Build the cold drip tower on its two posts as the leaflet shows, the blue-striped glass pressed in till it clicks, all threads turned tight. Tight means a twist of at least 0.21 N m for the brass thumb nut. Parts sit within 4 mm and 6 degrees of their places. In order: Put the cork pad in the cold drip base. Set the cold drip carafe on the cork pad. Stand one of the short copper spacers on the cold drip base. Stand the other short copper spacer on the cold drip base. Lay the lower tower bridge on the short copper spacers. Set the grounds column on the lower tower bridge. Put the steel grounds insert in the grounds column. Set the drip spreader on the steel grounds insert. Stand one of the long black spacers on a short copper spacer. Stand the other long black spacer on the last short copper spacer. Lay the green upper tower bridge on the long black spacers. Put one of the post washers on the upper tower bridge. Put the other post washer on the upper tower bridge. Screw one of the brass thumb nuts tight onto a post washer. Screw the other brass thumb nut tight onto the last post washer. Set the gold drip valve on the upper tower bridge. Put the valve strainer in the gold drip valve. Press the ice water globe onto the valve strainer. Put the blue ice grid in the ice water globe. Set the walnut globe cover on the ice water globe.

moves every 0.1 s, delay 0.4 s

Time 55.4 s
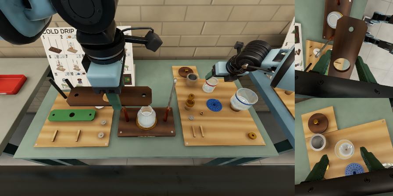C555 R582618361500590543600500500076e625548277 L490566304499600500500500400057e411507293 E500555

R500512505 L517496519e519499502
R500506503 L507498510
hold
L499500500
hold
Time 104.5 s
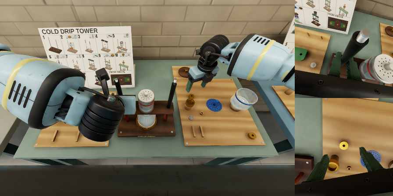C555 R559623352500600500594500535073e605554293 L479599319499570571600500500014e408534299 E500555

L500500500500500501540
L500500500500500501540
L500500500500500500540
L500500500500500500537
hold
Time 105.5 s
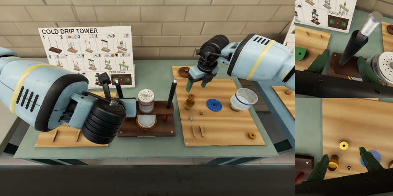C555 R559623352500600500594500535073e605554293 L479601319499570571600501500068e409535299 E500555

L500495495
L500486486e503491500
L498474481497504503500e497479497
L493464482493511510500e489463490
L485459486489516514500
L477458490488518515500
L467469494487520515500
L459483501487521514500
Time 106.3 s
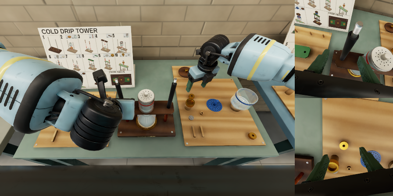C555 R559623352500600500594500535073e605554293 L477588312499575566599510489068e407526297 E500555

L455501508487521513500
L456516512487522512500
L459526514488522511500e470517474
L462532514488523510500
L463533514488524509500
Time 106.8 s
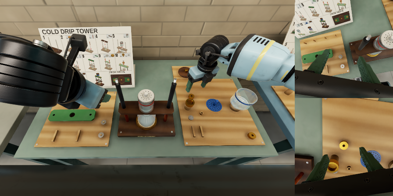C555 R559623352500600500594500535073e605554293 L459578312500587549584526453068e383516279 E500555

L463534513488524508500
L463535512488524507500
L463534511488524506500
L462532509488524505500e495510496
L461531507489524503500e498508498
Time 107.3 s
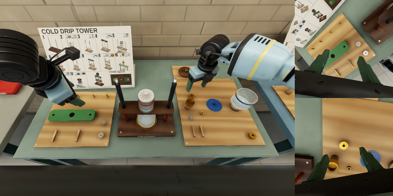C555 R559622352500600500594500535073e605554292 L437594319500596527551523417068e370526268 E500555

L466525505491521502500
L474517502493516501500
L484511500495510501500
L494504500
hold
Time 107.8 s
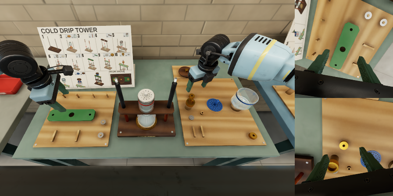C555 R559622352500600500594500535073e605553292 L417610323500600505509505401068e367531265 E500555

hold
hold
L500512501500500500512
L500525501
L500534501499500500500
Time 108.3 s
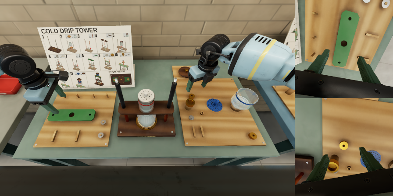C555 R559622352500600500594500535073e605554292 L413613323500600501500501400068e367532265 E500555

L500535501
L500534501e508511511
L500529501500500500500
L500524500
L500519499
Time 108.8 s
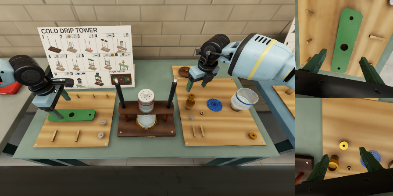C555 R559622352500600500594500535073e605554292 L413627324500600500500500400080e369538269 E500555

L500509500
hold
L500500500
hold
L500500500500500500460
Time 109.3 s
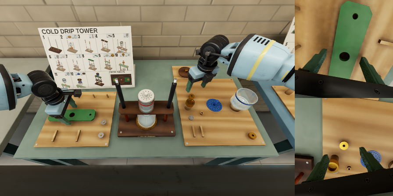C555 R559623352500600500594500535073e605554292 L413639324500600500500500400080e372543272 E500555

L500500500500500500460
L500500500500500500460
L500500500500500500460
L500498500500500500490
L501487500500500500490
L504474501500500500490
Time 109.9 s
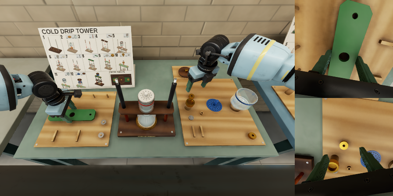C555 R559623352500600500594500535073e605554293 L413639324500600500500500400057e372543272 E500555

L513464503
L523459504e506481507
L531458505e510478511
L534460505
L535461506
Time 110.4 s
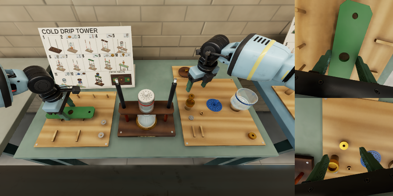C555 R559623352500600500594500535073e605554293 L416629325500600500500500400057e371539271 E500555

L535462506
L535461507
L536461507e521480516
L535461506e523477514
L534460506
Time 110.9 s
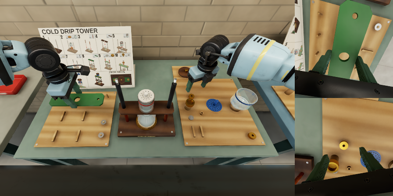C555 R559623352500600500594500535073e605554293 L434607327499600500500500400057e378529278 E500555

L533460506
L534460504
L535461502
L537463499e530477509
L540467495
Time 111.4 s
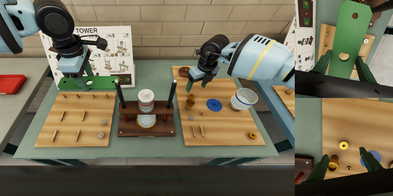C555 R559622352500600500594500535073e605554292 L455583331499600500500500400057e390518286 E500555

L543472490
L545479486
L546485483e534486506
L545490480
L542494479
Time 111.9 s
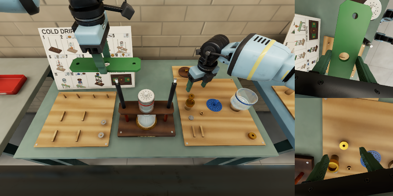C555 R559623352500600500594500535073e605554293 L474566329499600499500499400057e406507291 E500555

L533497484500500500500
L522498489
L511500494
L503500498
hold
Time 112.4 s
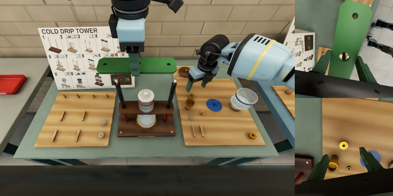C555 R559623352500600500594500535073e605554293 L497561319499600500500500400057e423502294 E500555

hold
hold
L500502500
L500504500
L499506500
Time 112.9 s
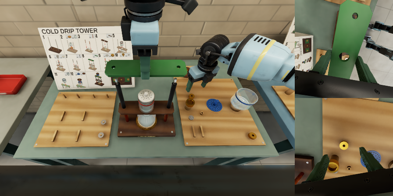C555 R559623352500600500594500535073e605554292 L500561317499600500500500400057e426502294 E500555

L499506500
L500505500
L500505500
L500505499
L500505499
L499505499
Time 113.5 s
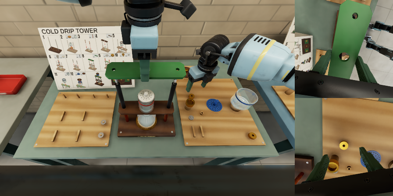C555 R559623352500600500594500535073e605554292 L500563317499600499500499400057e425503295 E500555

L499505500
L500505500
L500505500
L500505500
L500505500
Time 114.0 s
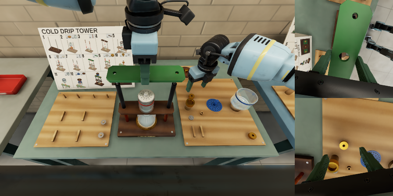C555 R559623352500600500594500535073e605554292 L500566317499600500500500400057e425505296 E500555

L500505500
L500505500
L500505500
L500505500
L500505500
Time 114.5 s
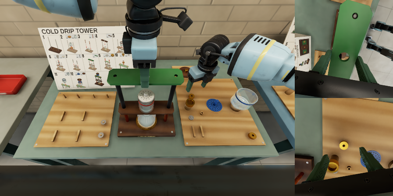C555 R559623352500600500594500535073e605554292 L500569317499600500500500400057e425506296 E500555

L500505500
L500505500
L500505500
hold
hold
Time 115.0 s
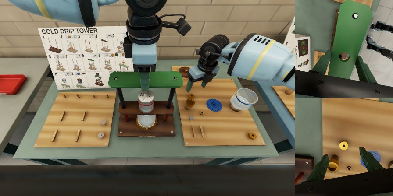C555 R559623352500600500594500535073e605554292 L500572317499600500500500400057e425508297 E500555

hold
L500502499
L500500499499499500500
hold
hold
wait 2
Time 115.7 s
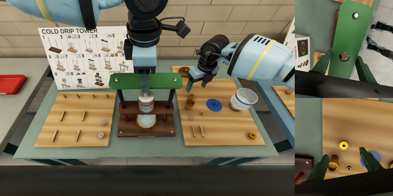C555 R559623352500600500594500535073e605554292 L500573317499600500500500400057e425508297 E500555

L500501500
L500503500
L500504500
L500504500
hold
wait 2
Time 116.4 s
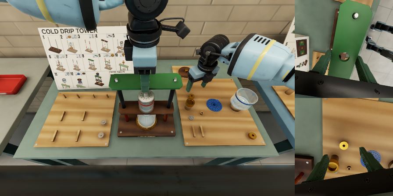C555 R559623352500600500594500535073e605554292 L500574316499600499501499400057e425509297 E500555

L500500500
L500501500
L500502500
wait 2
L500501500500500500516
hold
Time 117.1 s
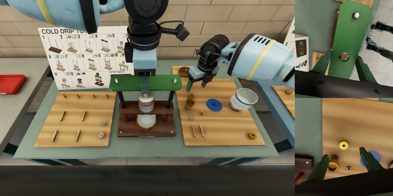C555 R559623352500600500594500535073e605554292 L500575316499600499501499400057e425509297 E500555

hold
hold
L499493500
L498481500500499500500
L488473498500494500500
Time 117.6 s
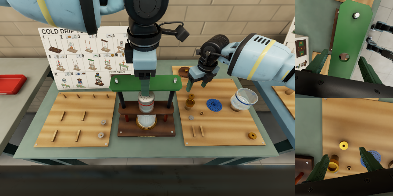C555 R559623352500600500594500535073e605554292 L500575316499600499501499400073e425509297 E500555

L472473494500487500500e472483486
L459483492500483500500e461486483
L452496492500481500500e456494482
L452509493500481500500e455503483
L454519494500482500500e458509484
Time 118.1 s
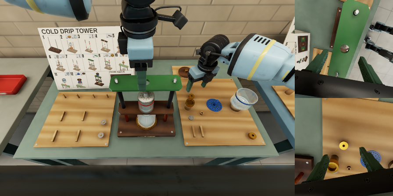C555 R558623352500600500594500535073e605554292 L493565315499600499511499401073e419504294 E500555

L457526496500482500500e462511484
L459532497500481500500
L463535499500481500500
L468539501500482500500
L473543503500482500500e483519494
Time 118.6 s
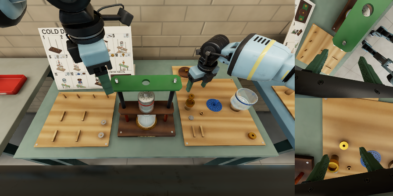C555 R559623352500600500594500535073e605554293 L468571312500600500545500411073e396506285 E500555

L478546504500481500500e489519498
L484547506500481501500e494520503
L490549507500481500500e501522508
Re500502500 L496551506500482500500e505523511
L500549505500482500500e509523513
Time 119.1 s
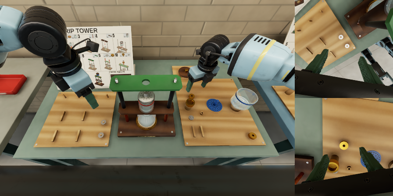C555 R559623352500600500594500535073e605554292 L451593313500600500573500432073e384517280 E500555

L503542504500484500500
L504531502501489500500
L503518501501494500500
L501507501
hold
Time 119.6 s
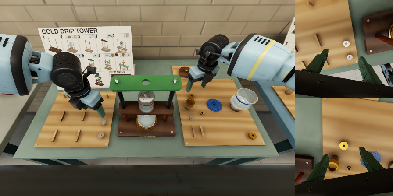C555 R559623352500600500594500535073e605554292 L449620316500600499592500461073e387529286 E500555

hold
L501511498500499500469
L503522497
L502527498
L501525499e502522502
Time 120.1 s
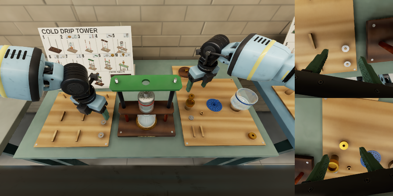C555 R559623352500600500594500535073e605554292 L450624316500600500594500466073e388532287 E500555

L501521499e500521500
L500517500e500514500
L501509500e502506501
L500503500e500501500
hold
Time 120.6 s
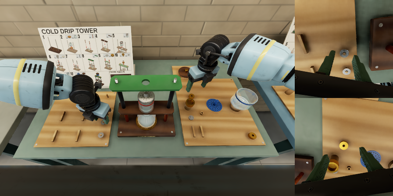C555 R559623352500600500594500535073e605554292 L451638315500600500594500467042e390542289 E500555

hold
L500500500500500500476
hold
hold
hold
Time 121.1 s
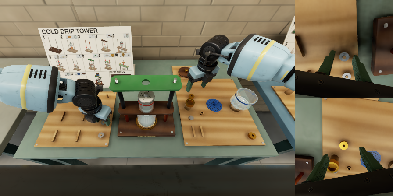C555 R559623352500600500594500535073e605554293 L451640315500600500594500466042e390543289 E500555

L500498500
L499487499
L499475497500500500494
L497464488
L496457479e483475486
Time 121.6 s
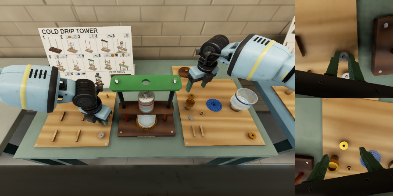C555 R559623352500600500594500535073e605554292 L451639315500600500594500466022e390543289 E500555

L501455474e486473487
L507456472499500500500e492477490
L515457474e500476496
L521459478
L528461482
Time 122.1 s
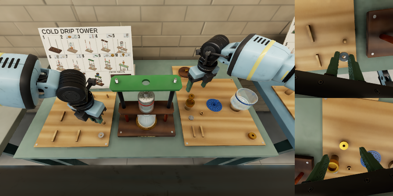C555 R559623352500600500594500535073e605554292 L450620307500600501594500466022e383532284 E500555

L533461486
L537463491
L540466495e534477515
L541468499e537476513
L542468502e538478511
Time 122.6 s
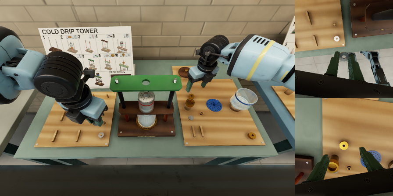C555 R559623352500600500594500535073e605554293 L463597296500600500594500467022e389520286 E500555

L542469506
L542470510
L542472514
L542474518
L541476523e541491504
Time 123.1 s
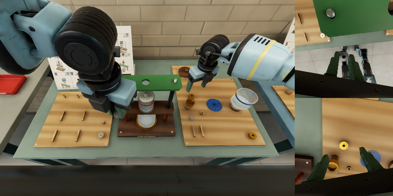C555 R559622352500600500594500535073e605554292 L485579296500600500594500467022e409508292 E500555

L539479526
L538483529
L535487529
L527492524
L518496517
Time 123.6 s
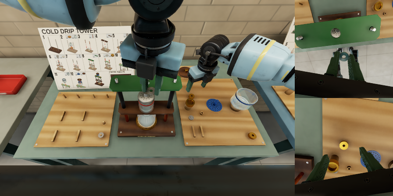C555 R559623352500600500594500535073e605554293 L508565306500600499594500467022e431503296 E500555

L509498509
hold
hold
L499501500
L500503500
